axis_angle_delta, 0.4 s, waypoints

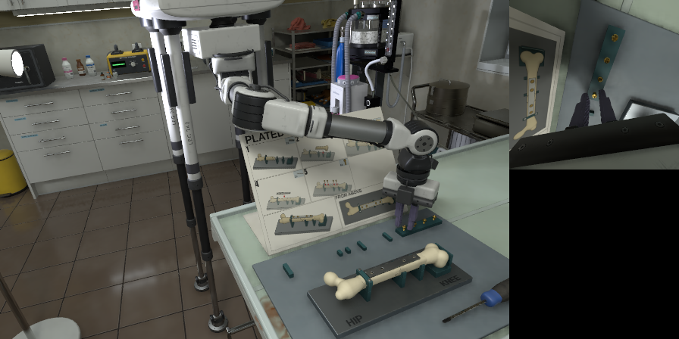R 786 196 40, 0 0 -100, 90 43 0, 18. Base. Camera 1256 -398 552, -82 35 -45, 43 90 -7

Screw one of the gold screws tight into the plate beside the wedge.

position: 0.1 -0.1 -0.4; rotation: 0.07 -0.96 -0.26 0.1; gripper: 0.0
